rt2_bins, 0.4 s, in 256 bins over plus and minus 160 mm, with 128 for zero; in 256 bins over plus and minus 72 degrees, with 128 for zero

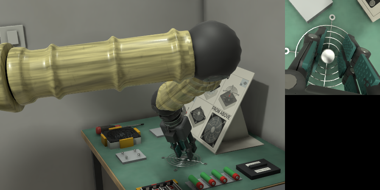R 796 -100 37, 47 17 -87, 33 -94 0, 30. Base. Camera -109 -1119 631, 57 78 -28, 80 -60 -6

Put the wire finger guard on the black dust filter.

0 128 128 131 128 128 128 254 128 128 128
